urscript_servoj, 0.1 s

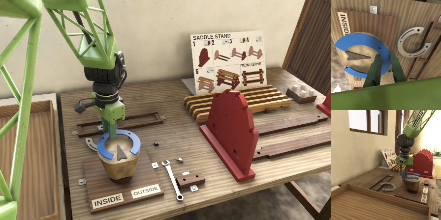R joints -11 31 113 0 36 43, 748 135 127, 0 0 -100, 52 85 0, 23. Torso joints 561. Base. Camera 173 -189 692, 79 21 -57, 30 -95 7
servoj([-0.1950, 0.5335, 1.9723, -0.0042, 0.6356, 0.7468])
rq_move(198)
set_torso([0.561])
set_base([0.000, 0.000, 0.0000])

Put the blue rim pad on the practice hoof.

servoj([-0.1954, 0.5371, 1.9805, -0.0055, 0.6199, 0.7484])
rq_move(254)
set_base([0.000, 0.000, 0.0001])
